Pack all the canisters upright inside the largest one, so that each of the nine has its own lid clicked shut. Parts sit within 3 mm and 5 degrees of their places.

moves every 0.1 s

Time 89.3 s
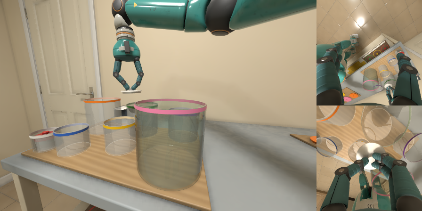C509 R478498347502600501596498529006t500490645i512515646m488512646e546456323 L410454245500600500449500586126t500575645i512426647m488426647e399428179 E465510

B524514540
B534521555
B540526564
B541527566
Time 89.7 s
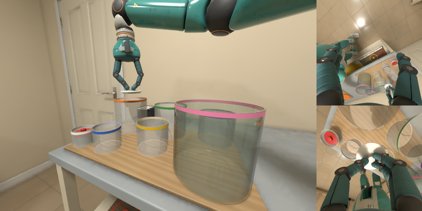C509 R478499347502600500596498529006t500490645i512515646m488512646e546456323 L410454245500600500449500586126t500575645i512426647m488426647e400428178 E465510

B537524562
B531520552
B522514537
B512507520
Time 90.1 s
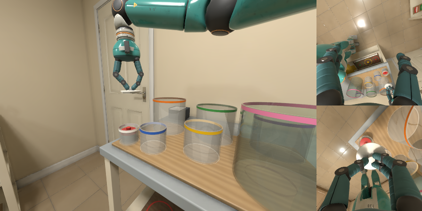C509 R478499347502600500596498529006t500490645i512515646m488512646e547456323 L410454245500600500449500586126t500575645i512426647m488426647e400428178 E465510

hold
hold
hold
hold
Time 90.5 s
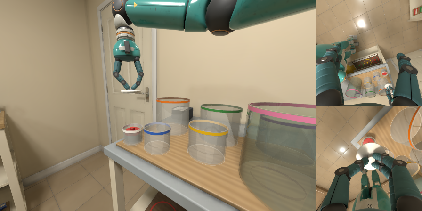C509 R478498347502600501596498529006t500490645i512515646m488512646e546456323 L410454245499600500449499586126t500575645i512426647m488426647e399428178 E465510

hold
hold
hold
R501501500
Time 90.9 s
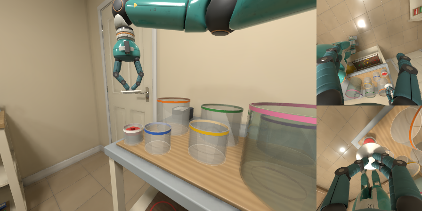C509 R478498347502600500596498529006t500490645i512515646m488512646e546456323 L410454245500600500449500586126t500575645i512426647m488426647e400428178 E465510

R500510500500501500500
R499522500500502500500
R500537500500503500500
R500548499500504500500
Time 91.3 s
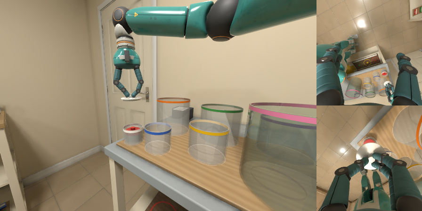C509 R478505347502600500596498527006t500490645i512515646m488512646e547460324 L410454245500600500449500586126t500575645i512426647m488426647e400428178 E465510

R500550499500503500500
R500545499500502501500 L500500500
R500533499500502501500
R500521500
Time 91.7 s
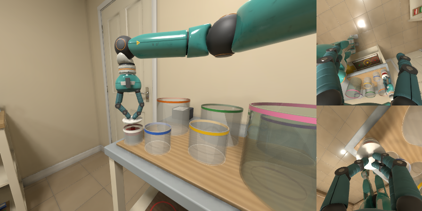C509 R478527347502600500597498523006t500490645i512515646m488512646e549469325 L410454245500600500449500586126t500575645i512426647m488426647e400428178 E465510

R499509500
R500504500
hold
hold
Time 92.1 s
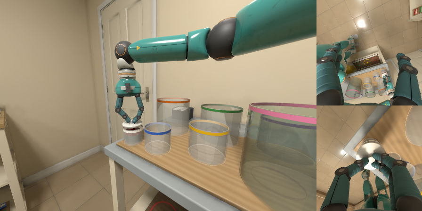C509 R478529347501600500597499523006t500490645i512515646m488512646e549471325 L410454245500600500449500586126t500575645i512426647m488426647e400428178 E465510

hold
R500500500
R500502501
R501503501
R501505500
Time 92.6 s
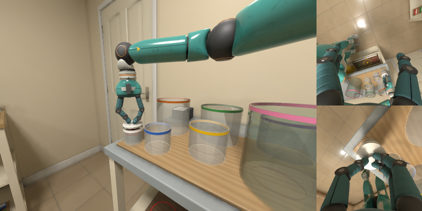C509 R478530347501600500597499523006t500490645i512515646m488512646e549471325 L410454245500600500449500586126t500575645i512426647m488426647e400428178 E465510

R500505500
R500506500
R500505500
R500506500
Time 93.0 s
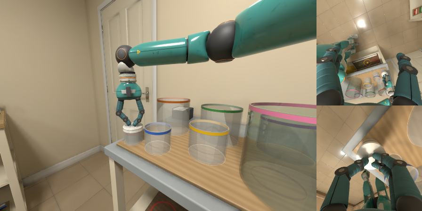C509 R478532347501600500597499523006t500490644i512515646m488512646e549472325 L410454245500600500449500586126t500575645i512426647m488426647e400428178 E465510

R500506500
R500508500500500499500t500511495i500489495
R500510500t500512495i500487495m500490496
R501513500t500514493i500486494m500488495
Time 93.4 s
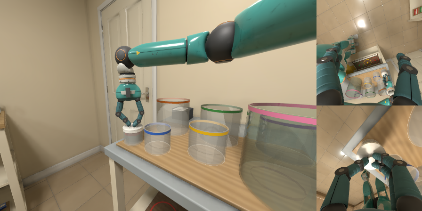C509 R478533347502600501597498523006t500491644i512515646m488512646e548473326 L410454245500600500449500586126t500575645i512426647m488426647e400428179 E465510

R501513500t500515493m500487495
R501513500i500487495
Rt500515493m500486495
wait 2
R501509500
R501505500
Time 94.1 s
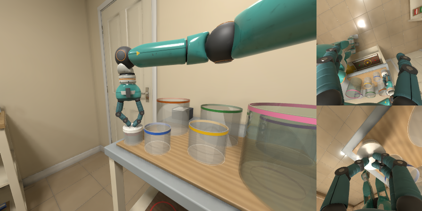C509 R478533347502600501597498523006t500491644i512515646m488513646e548473326 L410455245500600500449500586126t500575645i512426647m488426647e399428179 E465510

R501501500
R501497500
R501495500
R500491500
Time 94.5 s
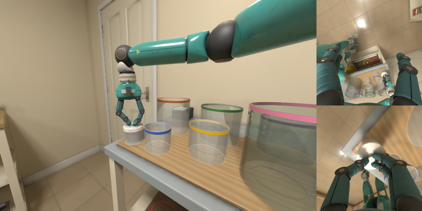C509 R478532347502600500597498523006t500491644i512515646m488512646e549472325 L410454245500600500449500586126t500575645i512426647m488426647e400428178 E465510

R500487500t500513494i500489497m500489496
R500481500t500511495i500491497m500492496
R501472499
R503464499m500491496
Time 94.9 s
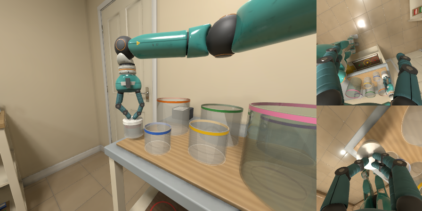C509 R479524347502600500597498522006t500491644i512515646m488512646e549468325 L410454245500600500449500586126t500575645i512426647m488426647e400428178 E465510

R503458498500501500500t500513494i500489496m500489496
R504458498t500515492i500488495m500488495
R508464496500502500500t500516492i500487495m500487495
R514473494500502500500
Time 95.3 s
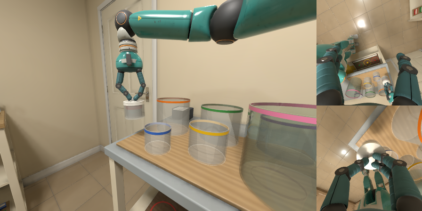C509 R481506346502600501598498521006t500491644i512515646m488512646e551460325 L410454245500600500449500586126t500575645i512426647m488426647e400428178 E465510

R525485488500504500500
R534493484500506500500
R537500482499506499500
R535504483499505499500
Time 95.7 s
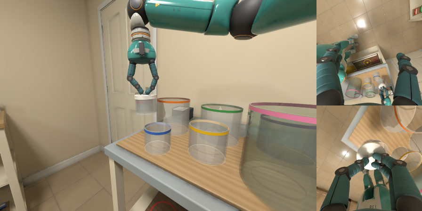C509 R492502340501600501599499515005t500491644i512515646m488512646e565457325 L410454245500600500449500586126t500575645i512426647m488426647e400428178 E465510

R527511487499504500500
R517515492499503500500
R508515496
R503512499500501499500
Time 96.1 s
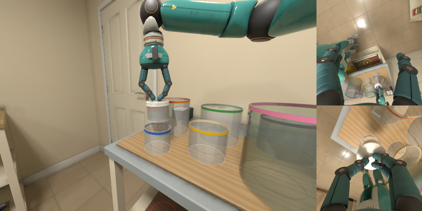C509 R502508335502600500600498509005t500491644i512515646m488512646e574459325 L410454245500600500449500586126t500575645i512426647m488426647e400428178 E465510

R500507500e501499500
hold
hold
hold
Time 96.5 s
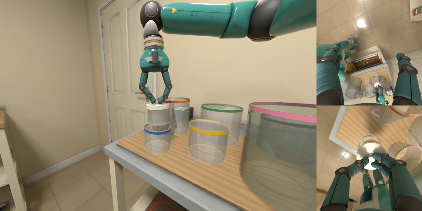C509 R502509335502600500600498509005t500491644i512515646m488512646e574459325 L410454245500600500449500586126t500575645i512426647m488426647e400428178 E465510

R500500500
hold
hold
hold
R500501500501500502500
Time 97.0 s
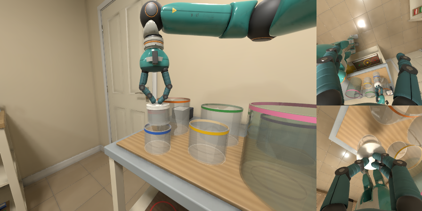C509 R502509335502600500600498509005t500491644i512515646m488512646e574459325 L410454245500600500449500586126t500575645i512426647m488426647e400428178 E465510

R500502500501500504500
R500503500501500504500
R500505499
R500510500500500501500
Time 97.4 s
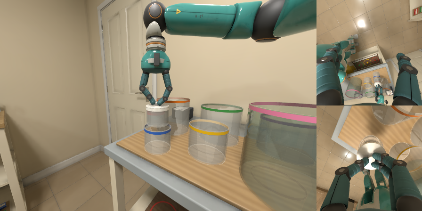C509 R502511335498600502600502509005t500491644i512515646m488512646e577459324 L410454245500600500449500586126t500575645i512426647m488426647e400428178 E465510

R500515500
R501523500
R501529499
R500530499
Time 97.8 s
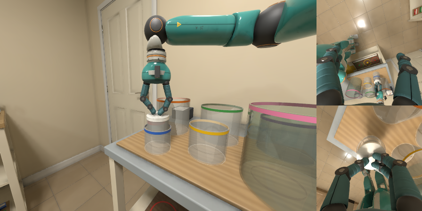C509 R502520335497600501600502509005t500491644i512515646m488512646e578464325 L410454245500600500449500586126t500575645i512426647m488426647e400428178 E465510

R500526500
R500519500
R500512500
R500506500
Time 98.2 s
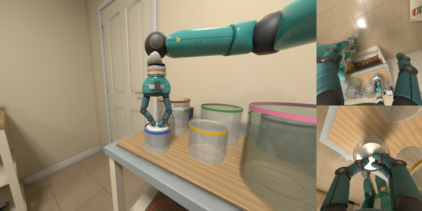C509 R502529335497600501600503509005t500491644i512515646m488512646e578467325 L410454245500600500449500586126t500575645i512426647m488426647e400428178 E465510

hold
hold
R500500500
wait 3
R500500499501500500500
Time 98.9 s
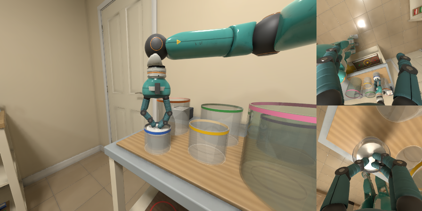C509 R502530335497600501600503509005t500491644i512515646m488512646e578468325 L410454245500600500449500586126t500575645i512426647m488426647e400428178 E465510

R500501499503500499500
R500502500503500499500
R499502500
R500503500
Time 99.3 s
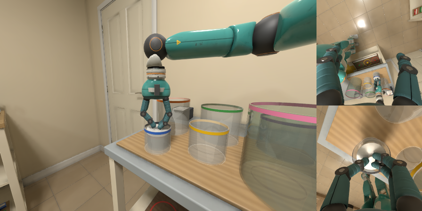C509 R502530335498600505600501509005t500491644i512515646m488512646e577468325 L410454245500600500449500586126t500575645i512426647m488426647e400428178 E465510

hold
R500501500
hold
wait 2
R500500500t500508497i500493498m500494498
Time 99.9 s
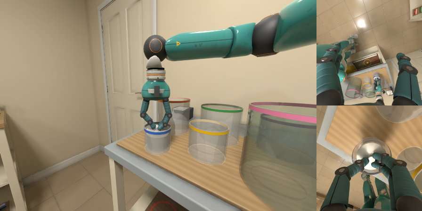C509 R502531335498600505600501509005t500491644i512515646m488512646e577468326 L410454245500600500449500586126t500575645i512426647m488426647e400428178 E465510

Rt500499500i500499500m500499500
Rt500499500i500501500m500501500
Rt500498500i500503500m500503500
Rt500497499i500504499m500504499
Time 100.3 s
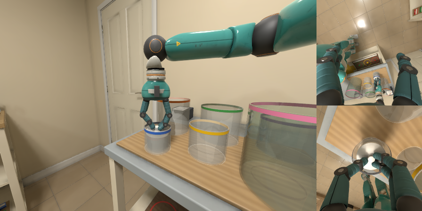C509 R502531335498600505600501509010t500489645i512517647m488514647e577468326 L410454245500600500449500586126t500575645i512426647m488426647e400428178 E465510

Rt500493500i500505500m500505500
Rt500493500i500505500m500505500
Ri500501500m500503500
Ri500498500m500501500
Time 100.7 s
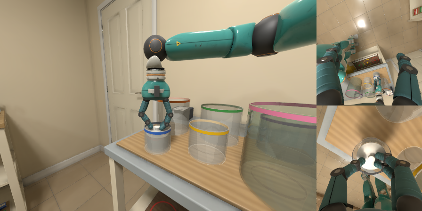C509 R502531335498600505600501509021t500482645i512522647m488519646e577468326 L410454245500600500449500586126t500575645i512426647m488426647e400428178 E465510

R500498500
R500491500t500499500
R500483500
R500476500
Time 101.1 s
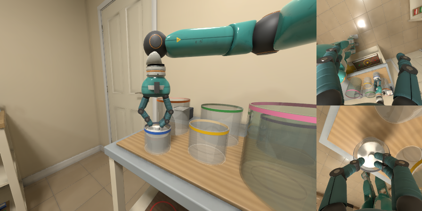C509 R502527335498600505600501509021t500481645i512519646m488519646e577467325 L410454245500600500449500586126t500575645i512426647m488426647e400428178 E465510

R500472500
R500473500
R500480500
R500489500
